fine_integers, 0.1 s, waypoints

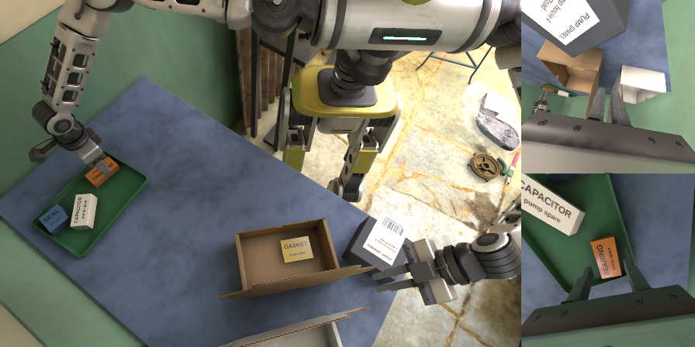R 168 -676 56, 0 0 -100, -63 -77 0, 55. L 478 12 146, 13 -69 -71, 98 19 0, 12. Base. Camera 553 -257 802, -44 3 -90, 0 100 3
16762,-67576,5571,29563,-10532,42,5509,47775,1188,14574,15700,18947,-6474,1245,0,0,0

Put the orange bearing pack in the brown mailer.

16762,-67576,1971,29659,-10427,-13,5109,47834,1133,14586,15699,18945,-6473,1245,10,0,2
